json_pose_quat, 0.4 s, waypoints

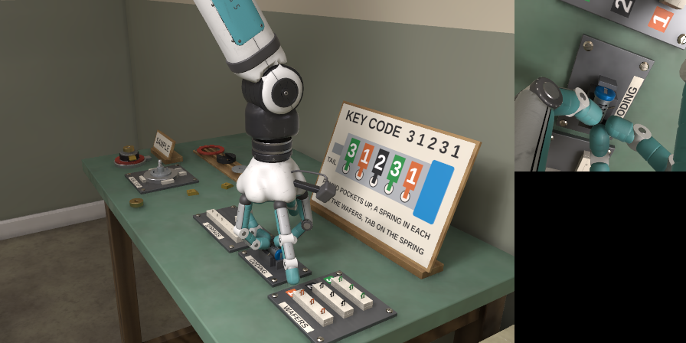R 614 -113 35, 0 0 -100, -75 66 0, 8, tips 0 -12 133, 108 -35 133, 8 10 133, -7 9 133, -108 -35 133. Base. Camera 173 -657 426, 57 74 -36, 80 -61 0
{"arm": {"position": [0.614, -0.113, 0.035], "rotation": [0.000, -0.411, 0.911, -0.001], "gripper": 0.008, "thumb": [0.000, -0.012, 0.133], "index": [0.108, -0.035, 0.133], "middle": [0.008, 0.010, 0.133], "ring": [-0.007, 0.009, 0.133], "little": [-0.108, -0.035, 0.133]}, "base": [0.000, 0.000, 0.000]}

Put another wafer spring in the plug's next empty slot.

{"arm": {"position": [0.614, -0.113, 0.034], "gripper": 0.018, "thumb": [0.000, -0.018, 0.133], "index": [0.112, -0.036, 0.129], "middle": [0.010, 0.013, 0.133], "ring": [-0.010, 0.014, 0.133], "little": [-0.112, -0.036, 0.130]}}
